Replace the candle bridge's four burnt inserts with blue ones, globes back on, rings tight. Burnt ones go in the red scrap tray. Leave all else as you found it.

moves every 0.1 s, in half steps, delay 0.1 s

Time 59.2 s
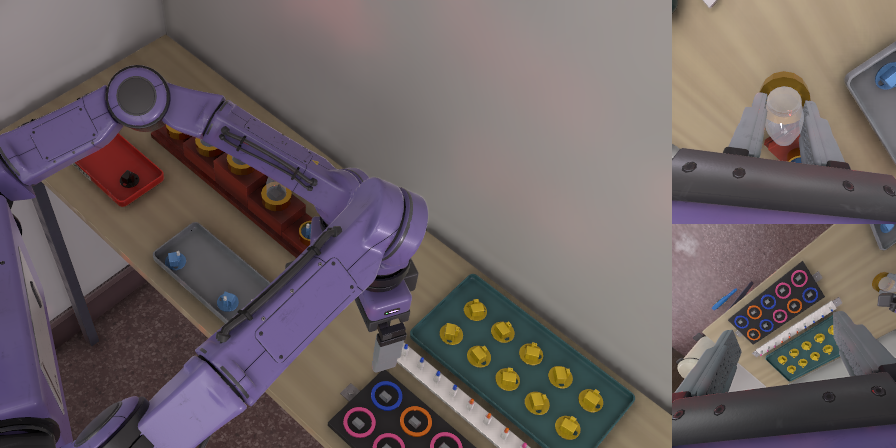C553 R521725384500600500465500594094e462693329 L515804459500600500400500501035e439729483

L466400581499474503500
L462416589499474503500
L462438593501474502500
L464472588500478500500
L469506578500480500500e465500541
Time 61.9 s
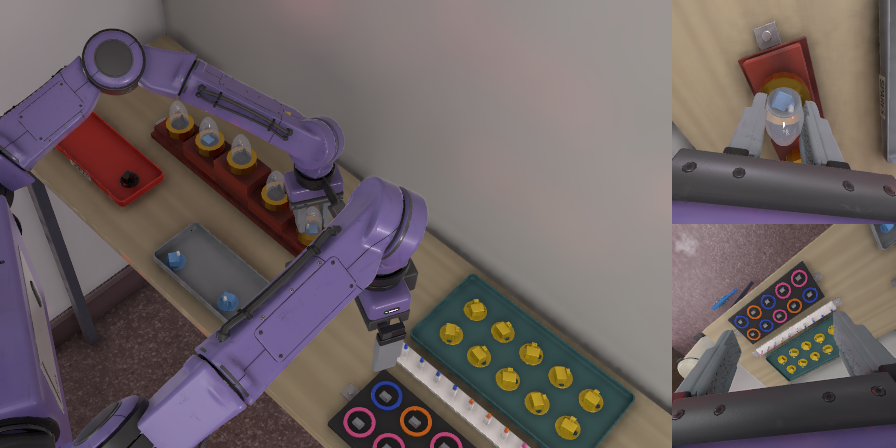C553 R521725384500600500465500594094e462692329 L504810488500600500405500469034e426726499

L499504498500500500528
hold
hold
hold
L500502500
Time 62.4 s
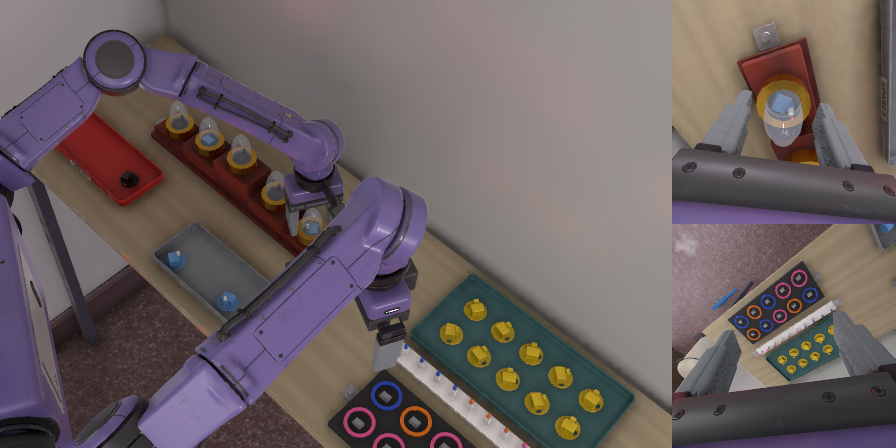C553 R521725384500600500465500594094e462692329 L504811487500600500405500469062e427726499

L500512500
L500524500
L498528501
L500524500e502518506
L500516500e499512504
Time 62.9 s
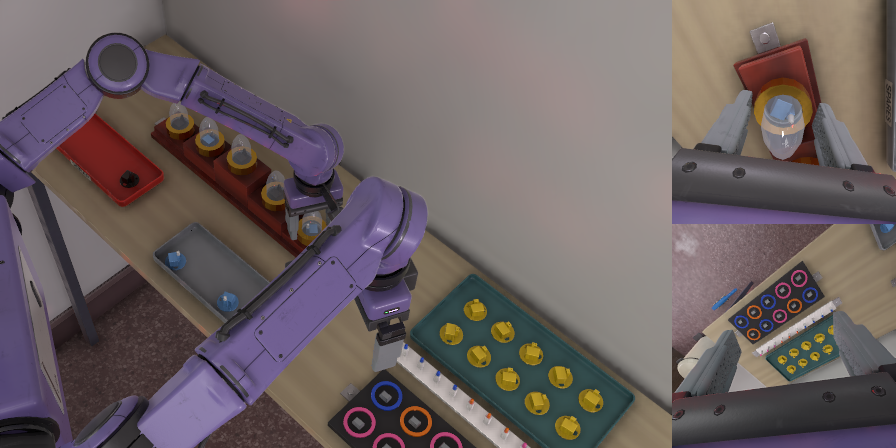C553 R521725384500600500465500594094e462692329 L504814488500600500405499469062e427727499

hold
hold
L500498500500500500460
L500498500500500500460
L500500500500500500460
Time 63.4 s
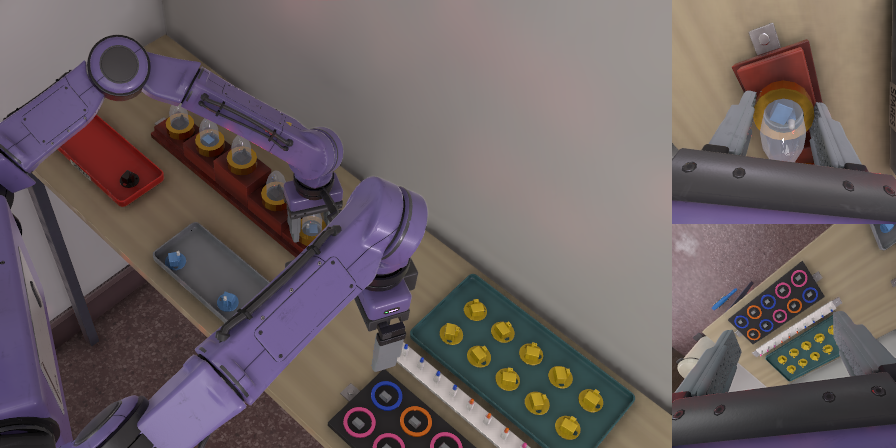C553 R521725384500600500465500594094e462693329 L504816488500600500405500469054e428729499

L498500501500500500490
L498500501500506500490
L498500501500530500490
L498500501500562500500
L498500501500598500500e493524517
L500500500500620500500
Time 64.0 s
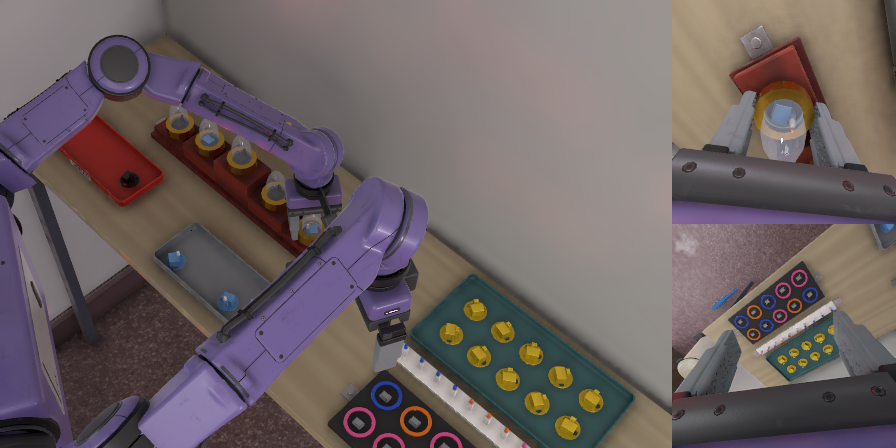C553 R522725384500600500465500594094e462693329 L504816488500600500401500490054e427730500

L500500500500634500500e491536522
L500500500500638500500
L500500500500640500500
L500500500500640500500e492530515
L500500500500642500500
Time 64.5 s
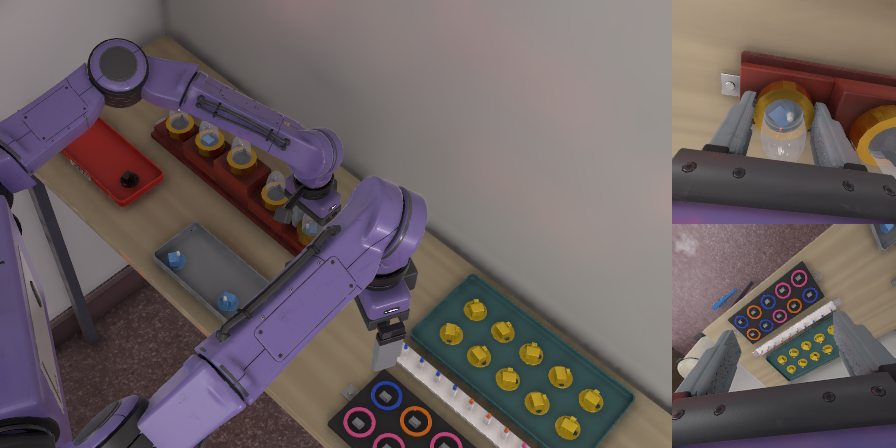C553 R521725384500600500465500594094e462692329 L504816488500600500437500577054e426736504

L500500500500642500500
L500500500500640500500e495530510
L500500500500640500500
L500500500500640500500e493534511
L500500500500640500500
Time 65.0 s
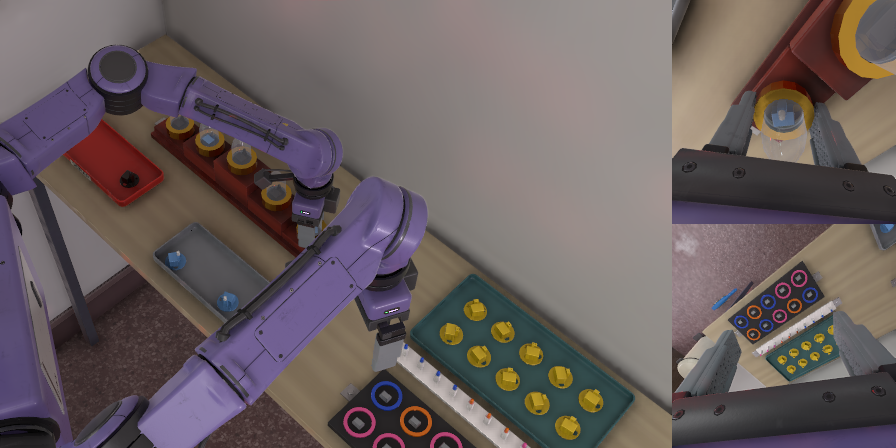C553 R521725384500600500465500594094e462693329 L504816488500600500534500594054e425742506

L500500500500640500500
L499500498500642500500e497528505
L499500498500642500500
L499500498500642500500
L499500498500640500500e499524504
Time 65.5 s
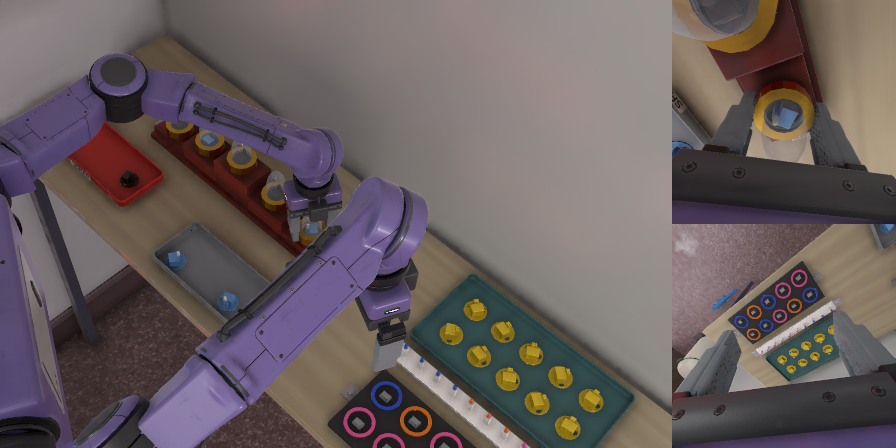C553 R522725385500600500465500594094e462692329 L504816488500600500598500518054e424748508

L499500498500640500500
L499500498500640500500e498528501
L499500498500642500500
L499500498500642500500e494524502
L497500499500638500500
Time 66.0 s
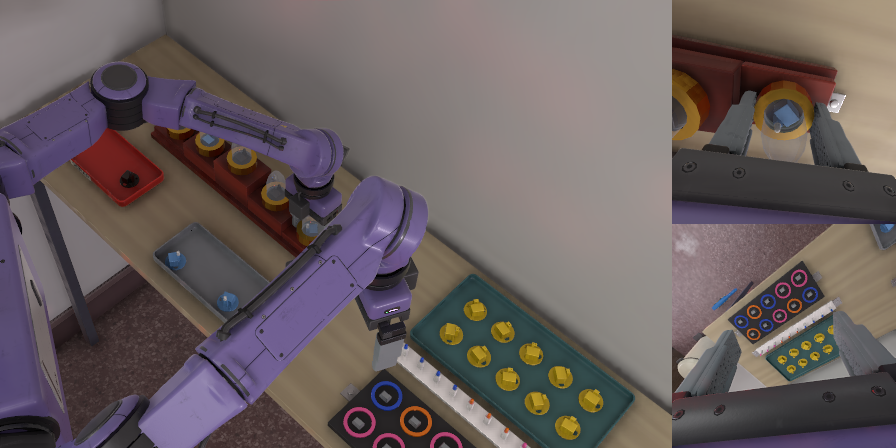C553 R522725385500600500465500594094e462692329 L504816488500600500566500425054e423753508

L497500499500624500500e494522502
L497500499500604500500
L497500499500568500500
hold
hold
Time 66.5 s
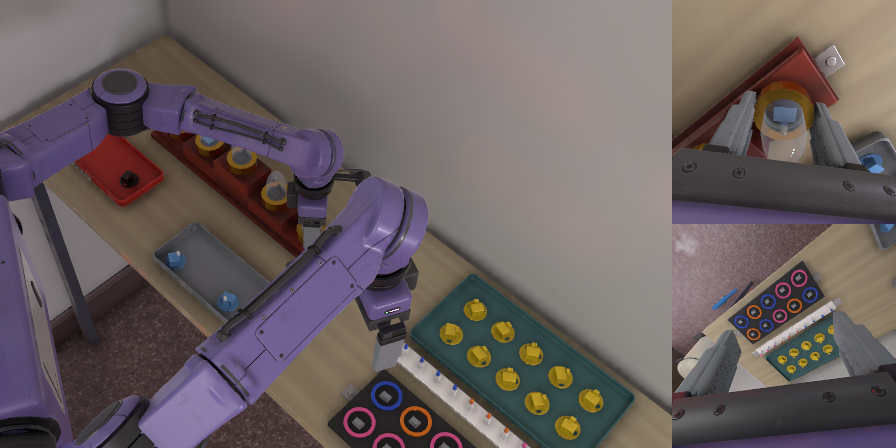C553 R522725384500600500465500594094e462693329 L504816488500600500494500400054e423757508

hold
hold
L497500499500500500510
L497500499500500500507
hold
hold
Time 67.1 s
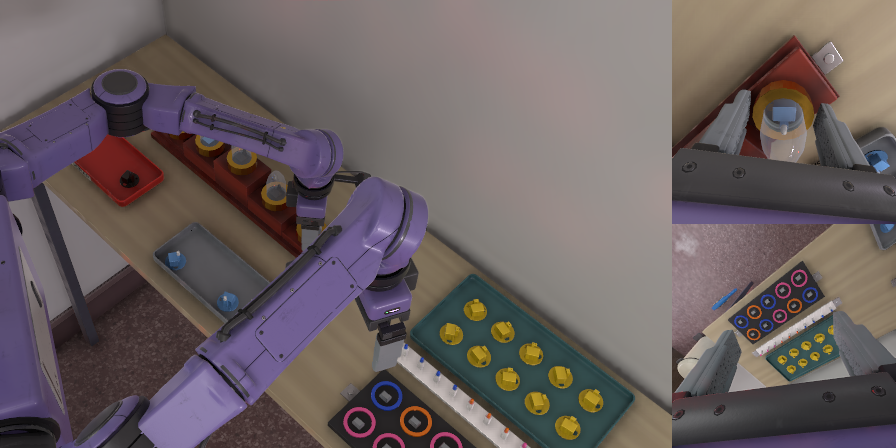C553 R521725384500600500465500594094e462693329 L504816487500600500492500400061e423757508

L501500502500482500500
L501500502500454500500e500498500
L500500500500420500500
L500500500500390500500
L500498500500372500500e500482500
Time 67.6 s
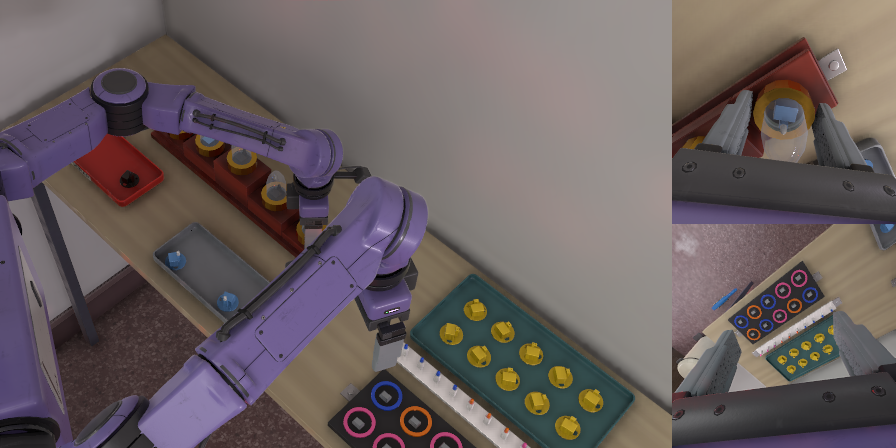C553 R521725384500600500465500594094e462692329 L504817488500600500513500401061e423756508

Re500502500 L500498500500362500500
L499500498500360500500
L500502500500358500500
L500498500500358500500
L500498500500358500500e503470497
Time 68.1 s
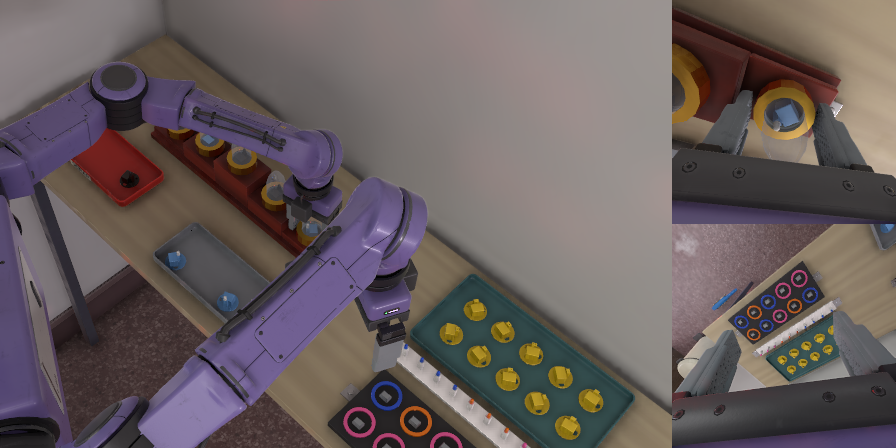C553 R521725384500600500465500594094e462693329 L504817488500600500590500456061e423752508

L500498500500360500500
L500500500500360500500e501480497
Re500500500 L500500500500360500500
L500500500500358500500
L500500500500358500500
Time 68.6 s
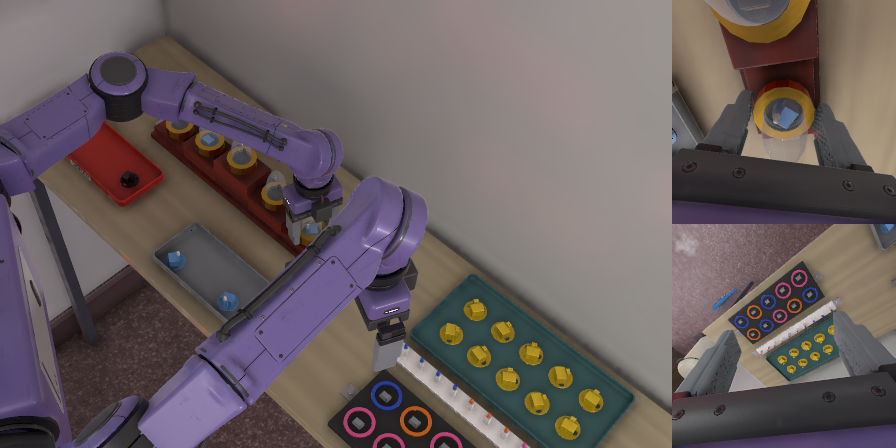C553 R521725384500600500465500594094e462692329 L504816488500600500583500555061e424747508

L500498500500360500500
L498498501500360500500e504472492
L498498501500360500500
L499500498499358498500
L500500500500360500500e506472487
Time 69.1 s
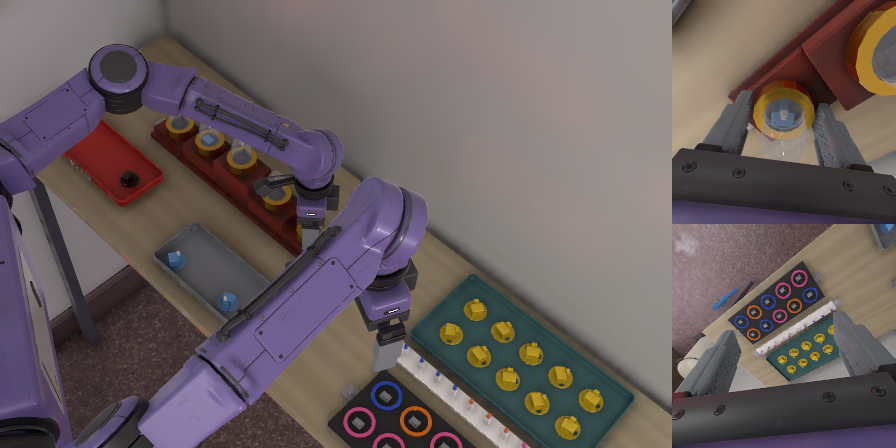C553 R521725384500600500465500594094e462693329 L504816488500600500495500600061e425741506

L500500500500360500500
L500498500498360501500e504476488
L500498500499358498500
L500500500499358498500e506472485
L499500498500368500500
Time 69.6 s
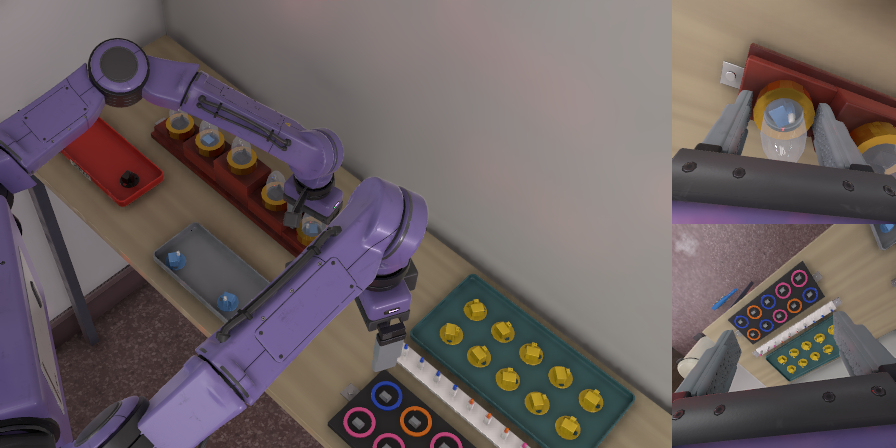C553 R521725384500600500465500594094e462693329 L504817488500600500411500546061e426734503

L500500500500384500500
L500500500500414500500e504482488
L500498500500450500500
hold
hold
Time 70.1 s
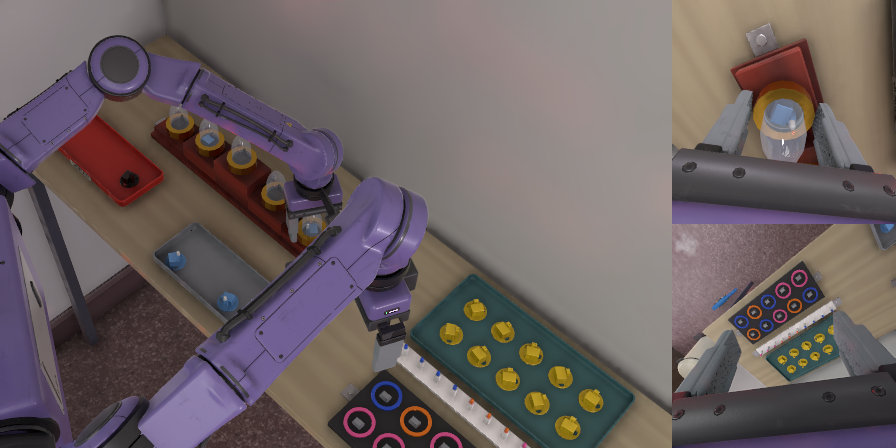C553 R521725384500600500465500594094e462692329 L504816488500600500404500471061e428730500

L500500500500500500460
L500500500500502500460
L500500500500502500490
L500500500500500500490
L500500500500516500490
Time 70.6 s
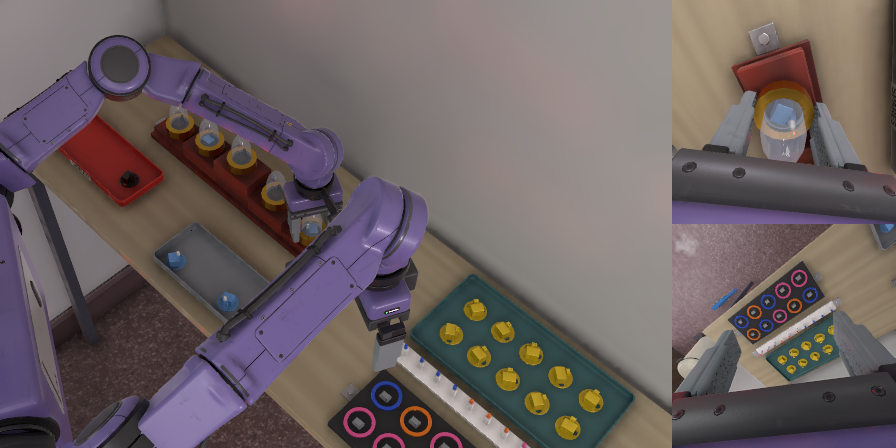C553 R521725384500600500465500594094e462692329 L504816488500600500405500469054e428730500

L500500500500544500500
L500500500500580500500e491520516
L500500500500610500500
L500500500500630500500
L500500500500638500500e491530518
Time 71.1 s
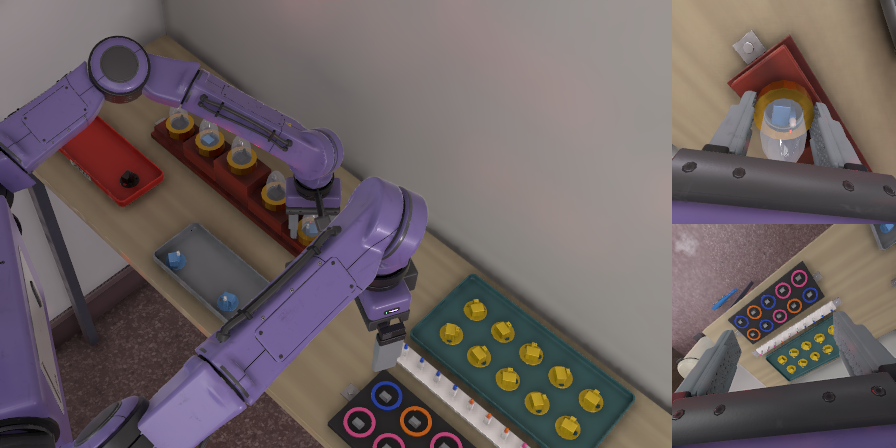C553 R521725384500600500465500594094e462692329 L504816488500600500400500507054e427732502

L500500500500640500500
L500500500500640500500e493536517
L500500500500640500500
L500500500500640500500
L500500500500640500500e495528510
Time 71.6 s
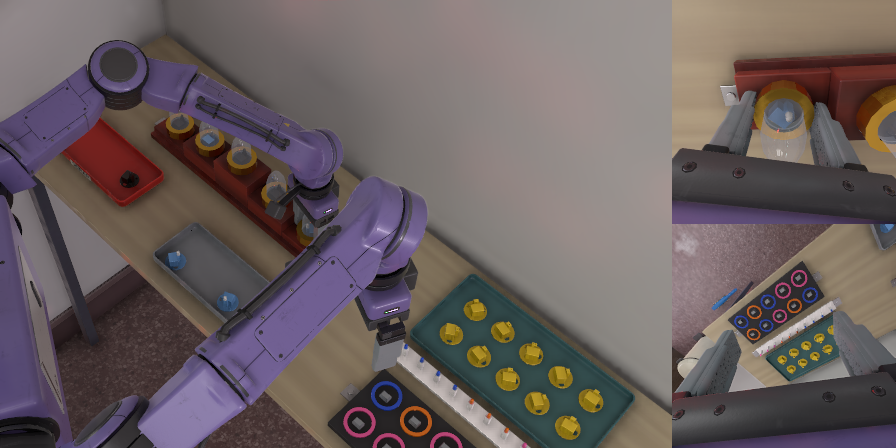C553 R521725384500600500465500594094e462693329 L504817488500600500454500589054e425739505

L500500500500642500500
L500500500500642500500e497534509
L500500500500642500500
L500500500500640500500
L499500498500640500500e494524506
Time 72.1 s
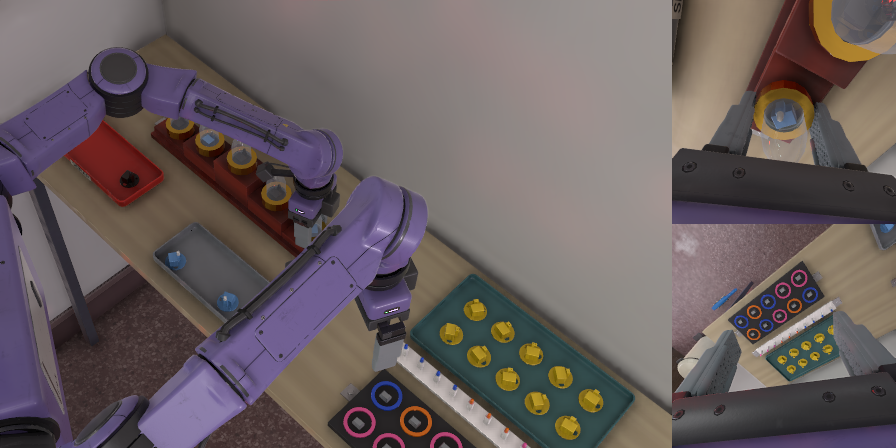C553 R521725385500600500465500594094e462693329 L504817488500600500553500585054e424744507

L499500498500640500500
L499500498500640500500e497530505
L499500498500642500500
L499500498500642500500e497526503
L499500498500642500500
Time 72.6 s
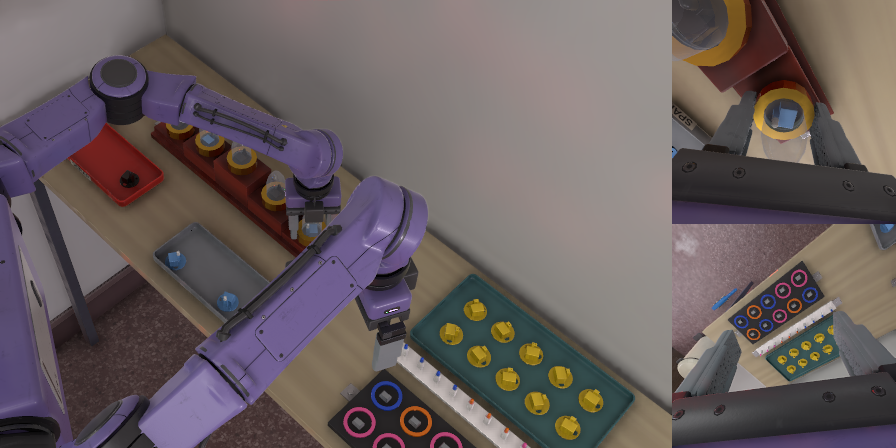C553 R521725385500600500465500594094e462692329 L504817488500600500600500498054e424750508

L499500498500640500500e496526501
L499500498500640500500
L497500499500640500500e496526501
L497500499500632500500
L497500499500616500500
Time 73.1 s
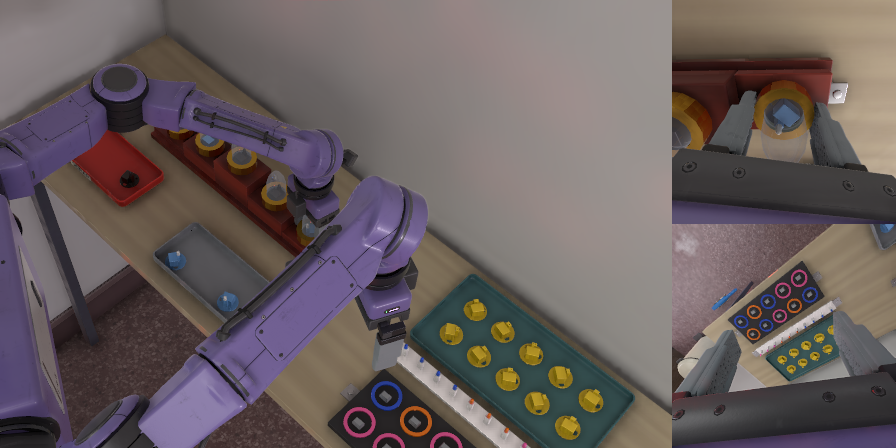C553 R521725385500600500465500594094e462693329 L504817488500600500549500413054e423755508

L497500499500586500500
L497500499500550500500e496510501
hold
hold
hold
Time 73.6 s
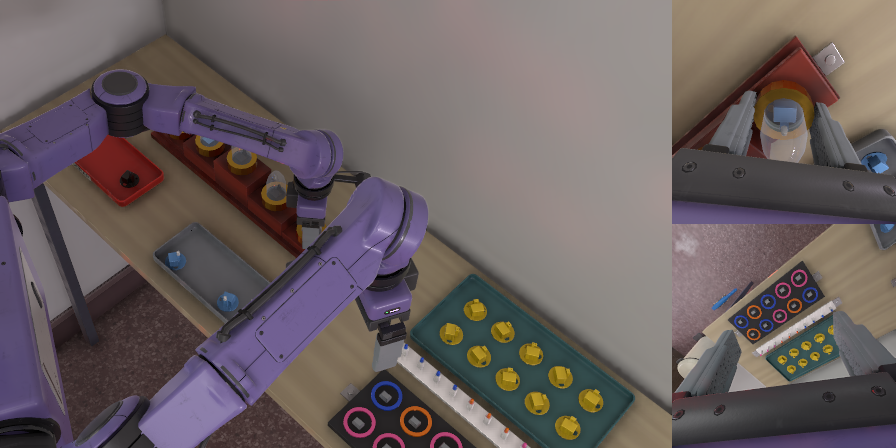C553 R522726384500600500465500594094e462693330 L504817488500600500492500400054e423757508

hold
L498500501500500500510
L498500501500500500507
hold
hold
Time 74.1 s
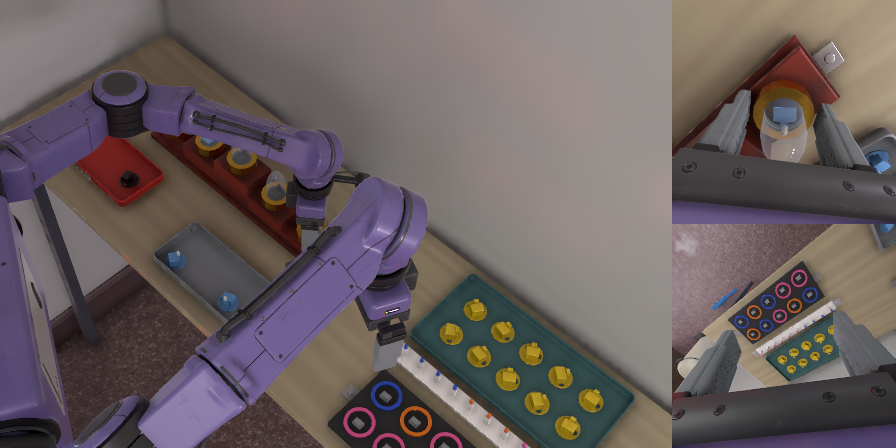C553 R521725384500600500465500594094e462693330 L504817488500600500492500400063e423757508

L500500500500482500500
L500500500500454500500
L500498500500420500500e500488500
L500498500500390500500
L500498500500370500500e504484499
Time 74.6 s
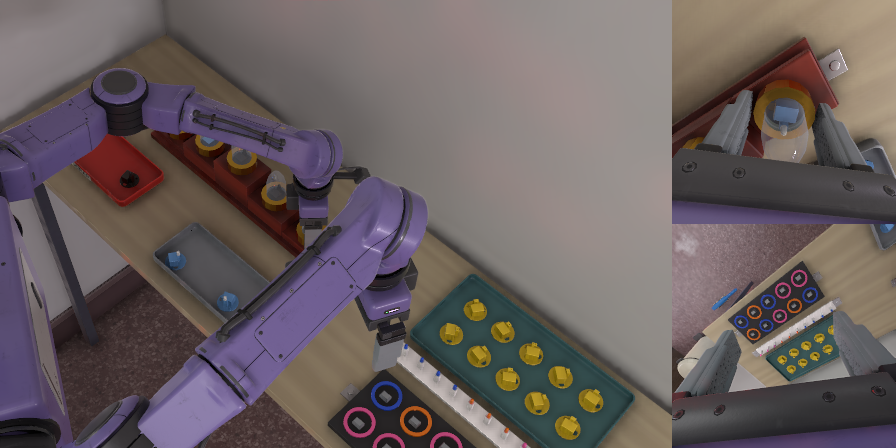C553 R521725384500600500465500594094e462693330 L504817488500600500513500401061e423756508

L499500498500362500500
L499500498500360500500
L499500498500360500500e502478499
L500498500500358500500
L500500500500358500500e503478497
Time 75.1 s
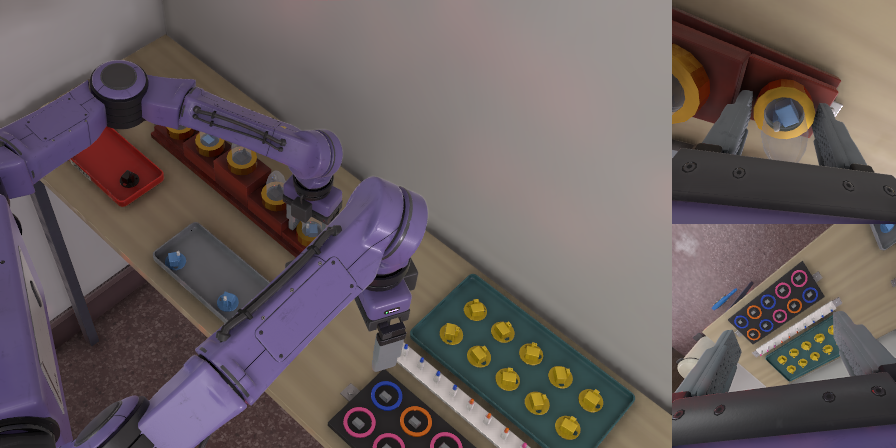C553 R521725384500600500465500594094e462692329 L504817488500600500590500456061e423751508

L500498500500358500500
L500500500500360500500e503480497
L500498500500360500500
L500500500500360500500
L500500500500360500500e504478494
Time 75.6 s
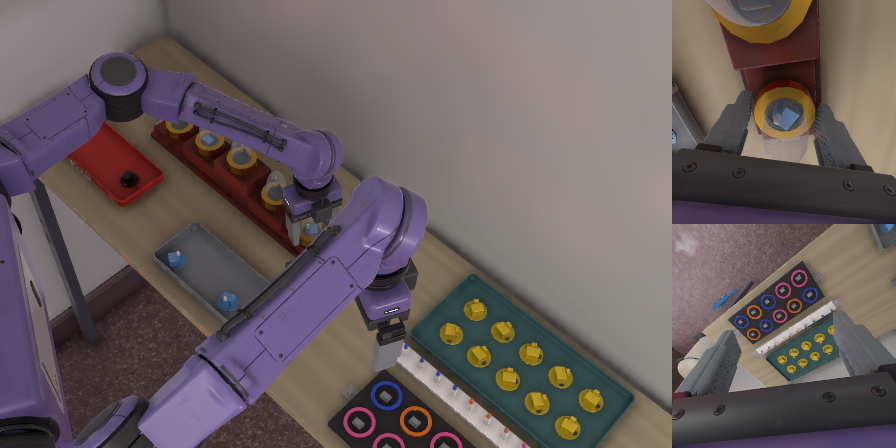C553 R521725384500600500465500594094e462692329 L504817488500600500583500555061e424747508

L500500500500358500500
L500500500500358500500
L500498500500358500500e505472490
L500498500499360498500
L500498500499360498500e505474490
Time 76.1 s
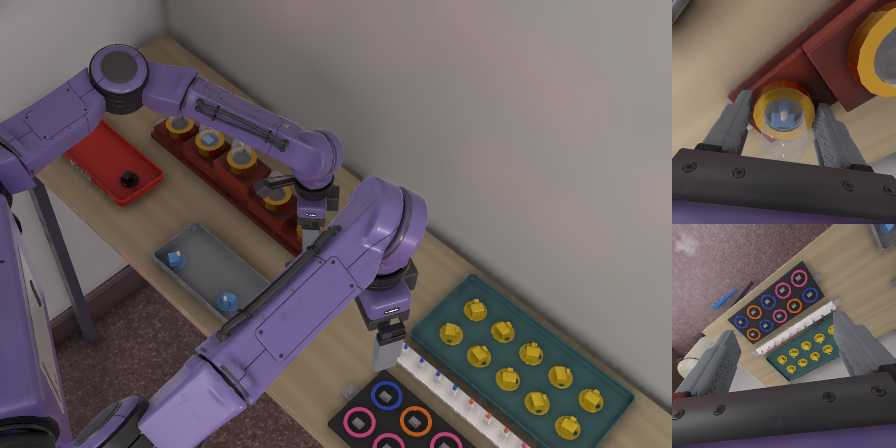C553 R521725384500600500465500594094e462692329 L504817488500600500494500600061e425741506

L500498500500360500500
L500500500498360501500e508476487
L499500498500360500500
L500500500500360500500e506474485
L499500498500368500500
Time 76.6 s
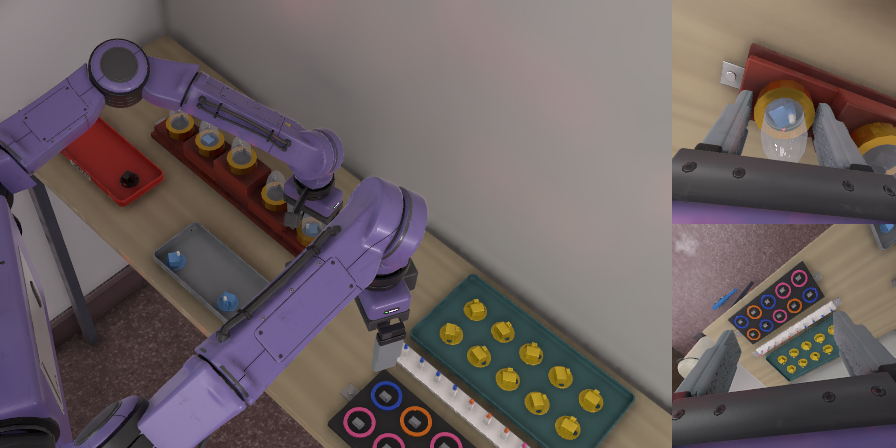C553 R521725384500600500465500594094e462693329 L504817488500600500411500546061e426735503

L498500501499382498500
L500498500499414498500e501482491
L498498501500450500500
L500500500
hold
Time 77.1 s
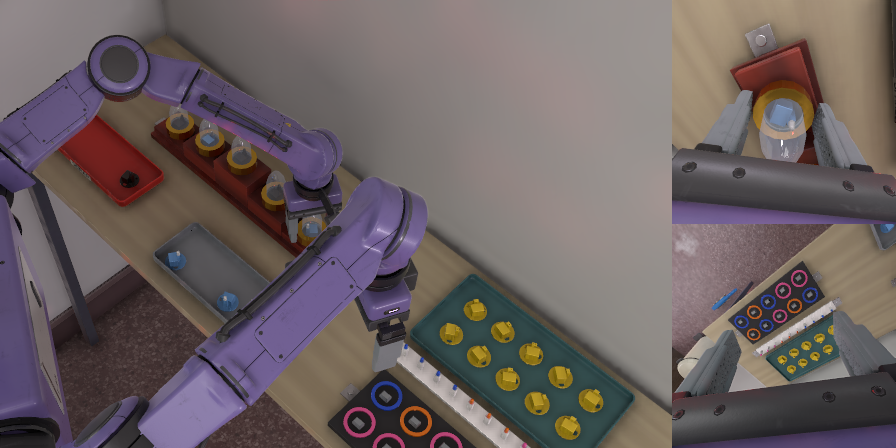C553 R521725384500600500465500594094e462693329 L504817488500600500404500471061e427730500

L500500500500500500460
L500500500500500500460
L500500500500500500460
L500500500500500500490
L500500500500516500490
L500500500500544500490
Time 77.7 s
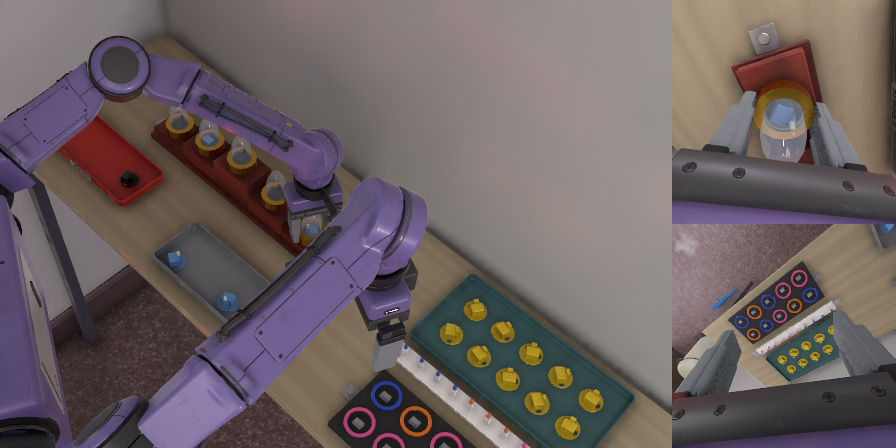C553 R521725384500600500465500594094e462693329 L504817488500600500405500469054e428730500

L500500500500578500500
L500500500500606500500e493526517
L500500500500624500500
L500500500500632500500
L500500500500636500500e491532518
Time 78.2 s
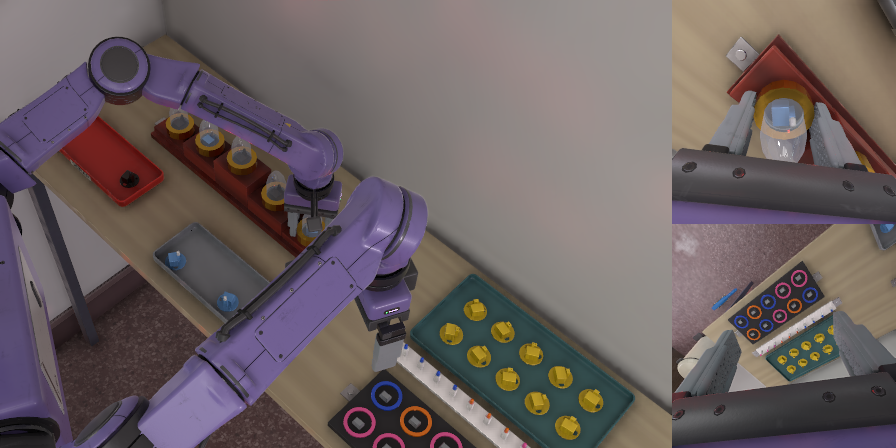C553 R521725384500600500465500594094e462693329 L504817488500600500403500524054e427734502

L500500500500636500500
L500500500500636500500
L500500500500636500500e493526511
L500500500500636500500
L500500500500636500500e493530511
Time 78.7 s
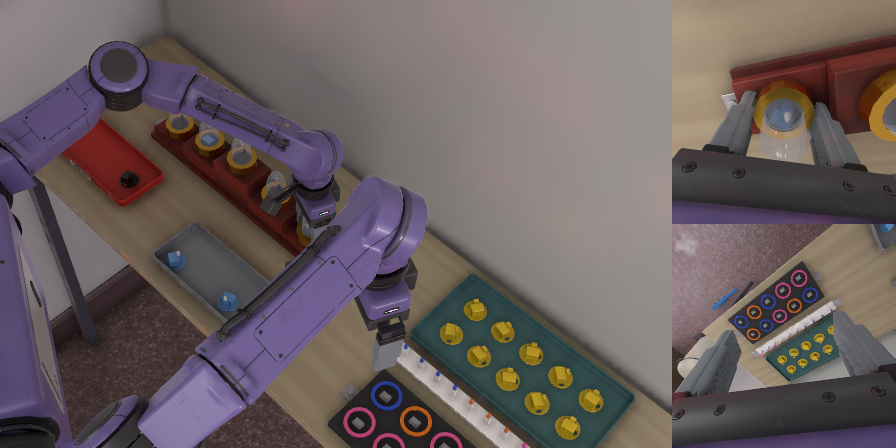C553 R521725384500600500465500594094e462693329 L504817488500600500468500595054e425739505

L500500500500636500500
L500500500500636500500e496528508
L500500500500634500500
L500500500500634500500e497526505
L500500500500636500500
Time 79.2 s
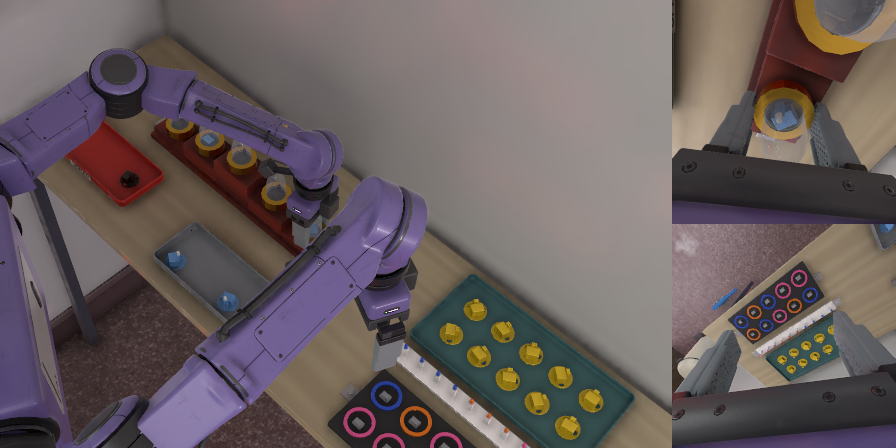C553 R521725384500600500465500594094e462693329 L504817488500600500562500578054e424745507

L499500498500636500500e496528506
L499500498500636500500
L499500498500636500500e497526505
L499500498500636500500
L499500498500636500500e496526501
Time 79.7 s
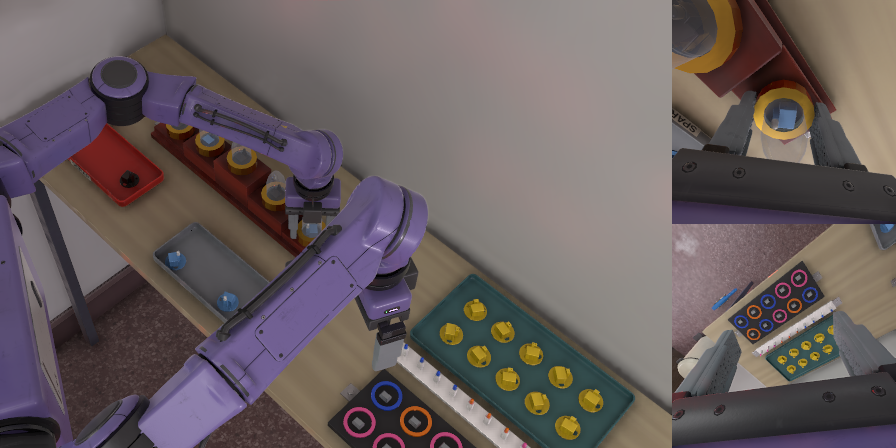C553 R521725385500600500465500594094e462693329 L504817488500600500599500490054e424750508

L499500498500636500500
L499500498500636500500e494524502
L497500499500636500500
L497500499500636500500e494524502
L500500500500480500490
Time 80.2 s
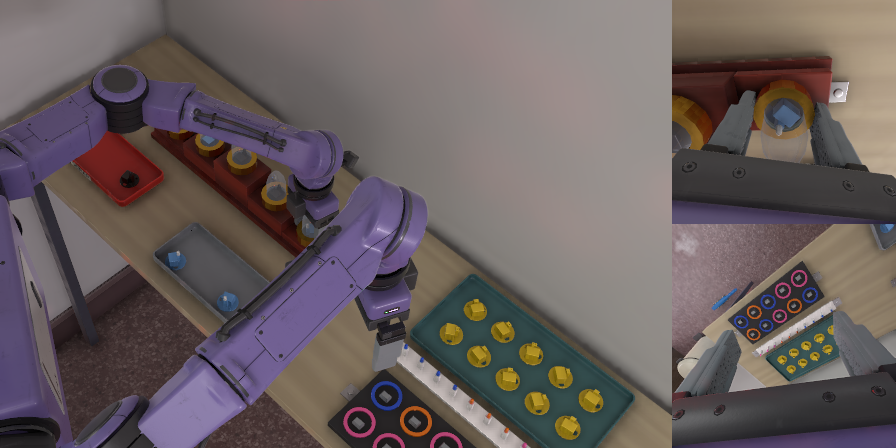C553 R521726384500600500465500594094e462693330 L504817488500600500548500412056e423755508

L500500500500434500490
L500500500500420500490
hold
hold
L500500500500526500500
